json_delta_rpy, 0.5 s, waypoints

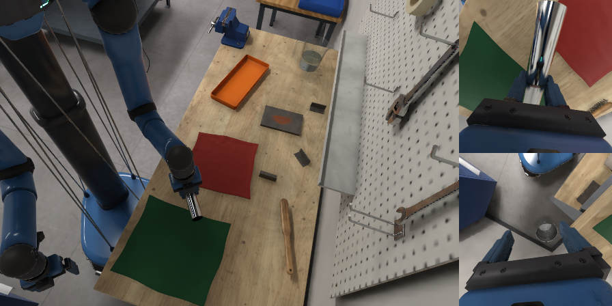R 368 -293 947, 1 0 -100, 26 97 0, 94. L 421 171 990, 7 6 -100, 39 92 8, 38. Base. Camera 779 -78 1930, -35 42 -84, 68 73 8

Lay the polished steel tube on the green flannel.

{"right": {"position": {"x": 0.1, "y": 0.1, "z": 0.1}}, "left": {"position": {"x": 45.0, "y": -151.3, "z": -12.7}, "rotation": {"roll": -0.2, "pitch": 2.7, "yaw": -32.1}, "grip": 0.26}}
